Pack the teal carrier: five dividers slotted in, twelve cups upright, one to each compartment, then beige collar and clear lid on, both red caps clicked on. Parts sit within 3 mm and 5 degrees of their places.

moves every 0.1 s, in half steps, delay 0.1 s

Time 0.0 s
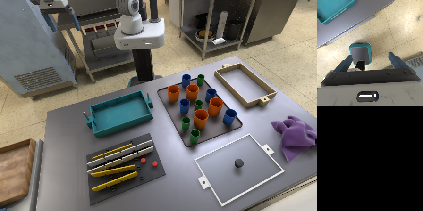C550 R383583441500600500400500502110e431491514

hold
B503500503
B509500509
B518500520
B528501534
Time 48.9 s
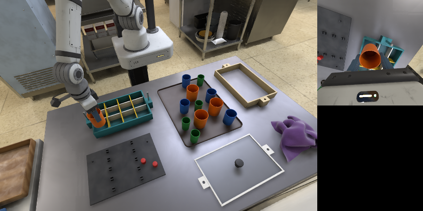C550 R421638351500600500431500573057e438513416

hold
R499518499
R500536497
R501550499
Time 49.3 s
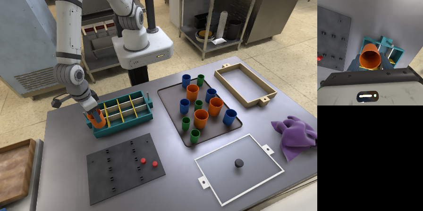C550 R421640351500600499431500573057e438514416

R501546499
R500538500
R500528500
R499520501
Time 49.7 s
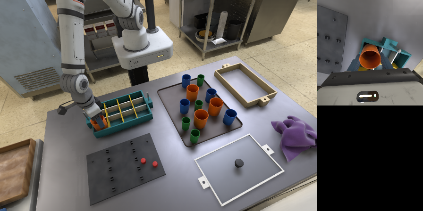C550 R421649351500600500431500573057e436519411

R499512501500500500510
R500506500
hold
hold
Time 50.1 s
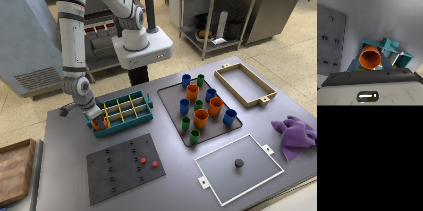C550 R421651351500600500431501573062e436520409

hold
hold
R500476500
R503452503
R520424510
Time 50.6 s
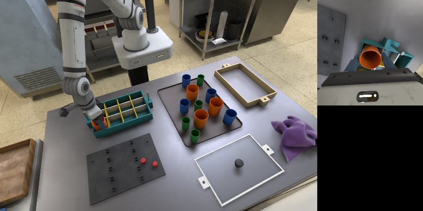C550 R421650351500600500431500573067e436520410

R545418519500498500506
R581436532500496500500
R611466543
R627488550501496499500
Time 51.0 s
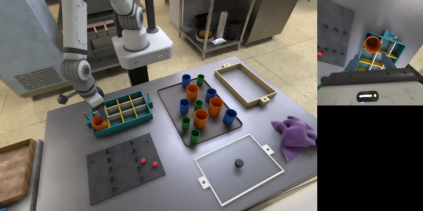C550 R430635355500600499430501572072e442510419

R630496549501496499500
R629498551501494499500
R629500551
R629500551500496500500
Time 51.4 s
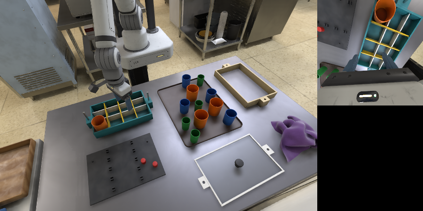C550 R455634365500600500428500570073e455504426

R629500551500496500500
R630500552501494499500
R632500551
R630500549501496499500
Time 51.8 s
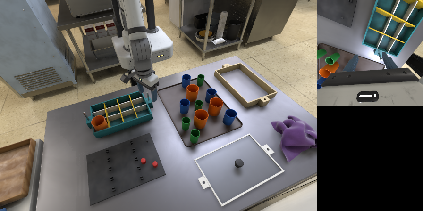C550 R481634376499600500426500567073e467502432

R630500549500496497500
R630500549500494497500
R629502551
R626504548501496499500
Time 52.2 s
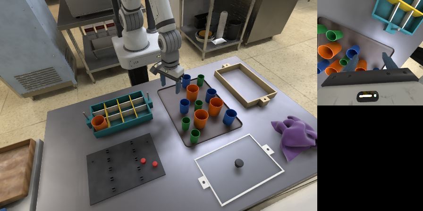C550 R507633386500600500424500565073e479501437

R614510543501496499500
R585522531
R552532520
R523524507
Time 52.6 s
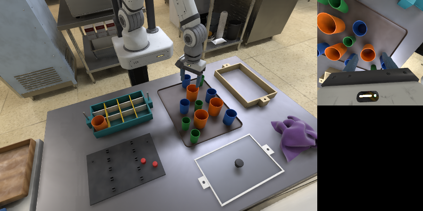C550 R529636395500600500423500563073e491504439

R509510502
hold
R500500500
hold
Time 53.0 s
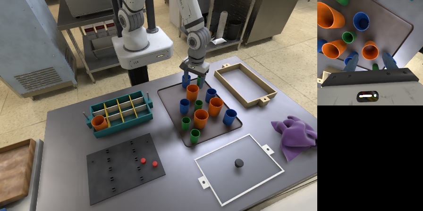C550 R532639396500600500423500563073e494506438

R500510500
R499530501
R499546501
R500550500
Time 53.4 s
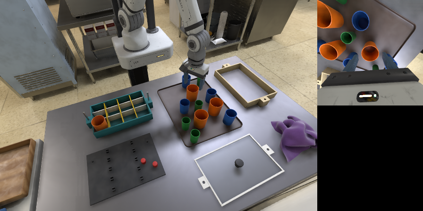C550 R532643397500600500423500563073e495507437

R500542500
R500532500
R500518500
hold
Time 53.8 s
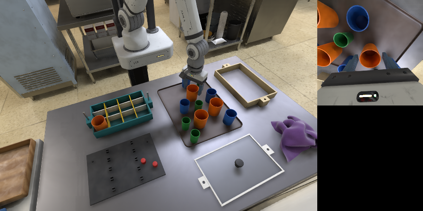C550 R532651396500600500423500563073e499512432

hold
R500500500500498500472
hold
hold
hold
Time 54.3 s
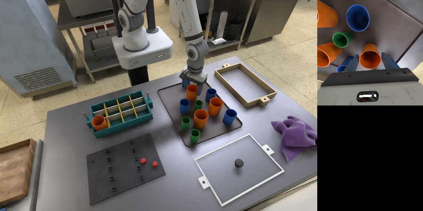C550 R532651396500600500422500563063e499513432

hold
hold
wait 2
R499474501
R497444500
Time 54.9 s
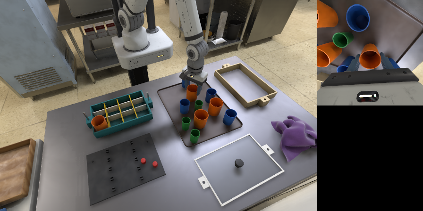C550 R532651396500600500422500563058e499513432

R486410495
R468392488
R435394474
R403414462
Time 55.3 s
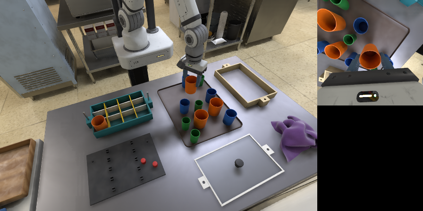C550 R528633395501600500422501563058e491504439

R380444452
R370470448
R362488447
R361496446
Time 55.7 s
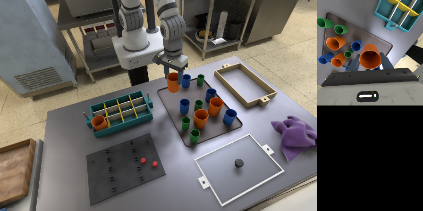C550 R504622385501600500422501563058e475497443

R361500445
R362502444
R362504444
R362504444
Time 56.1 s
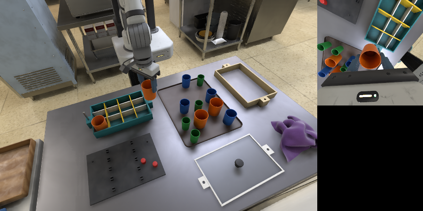C550 R477622374501600500422501563058e464497439

R361510445
R364522445
R375544450
R394562456
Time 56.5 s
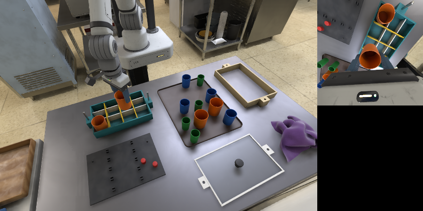C550 R450624363501600500422501563058e453501431

R429570471
R464562484
R488540495
hold
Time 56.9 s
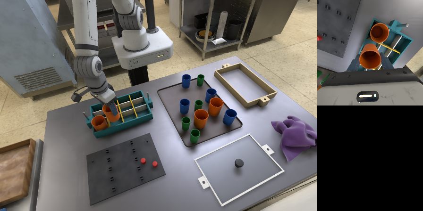C550 R437637357501600500422500563058e446509420

hold
hold
hold
R500518500
R499536501
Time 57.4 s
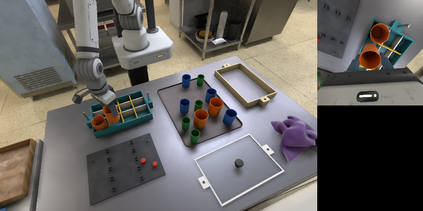C550 R437638357501600500422500563058e446510419

R499548501
R500546500
R501538501
R501530501
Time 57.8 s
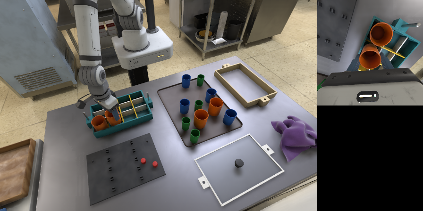C550 R437646357501600500422500563058e445514414

R500518500
R500512500499500501510
R500506500499500501508
R500502500500500500500
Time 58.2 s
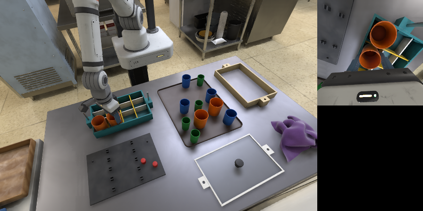C550 R437651357500600500422500563058e444516412

hold
hold
hold
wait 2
R500476500
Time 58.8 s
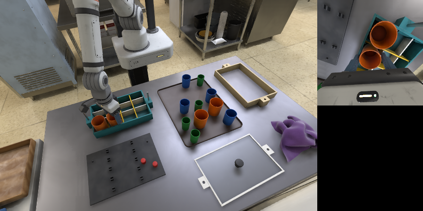C550 R437651357500600500422500563066e444517411

R504450501
R528428501
R561426498500498500507
R602450494500496500500
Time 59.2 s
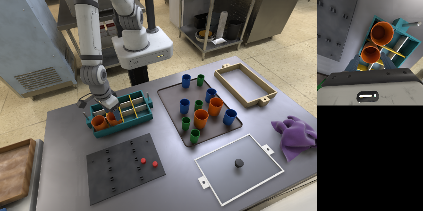C550 R439643358500600500422500563066e446512416

R629480494500496500500
R644498495501494499500
R646500493501494499500
R646500493500494500500
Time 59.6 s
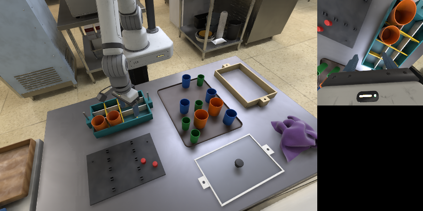C550 R463636357500600500420500560073e458509420

R646500493500494500500
R647500495
R646500493500494497500
R647500492500494497500
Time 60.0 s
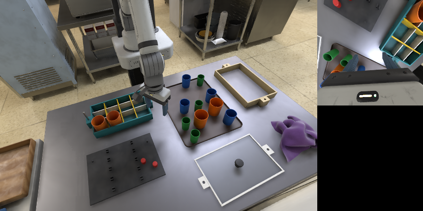C550 R492636356499600500418499557073e473511419

R646502493500494497500
R641500492500496500500
R630502493500496500500
R600510496499496499500
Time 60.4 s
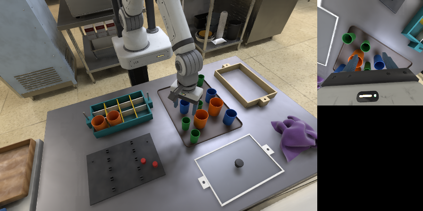C550 R521636355500600500416500554073e488517418

R566518498500496497500
R531514498
hold
R500500500
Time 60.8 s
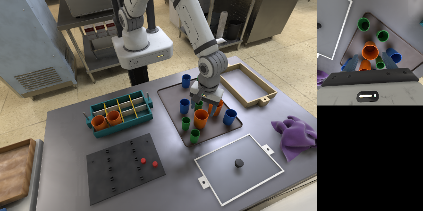C550 R536639354500600500415500552073e496523416

hold
hold
R499520501
R497540503
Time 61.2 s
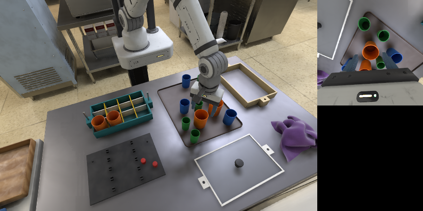C550 R537639354500600500415500552073e496523416

R497552503
R499548501
R499536501
R500524500
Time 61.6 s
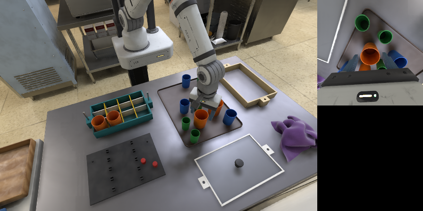C550 R536648355500600500415500552073e498527413

R500512500
hold
hold
R500498500500500500472
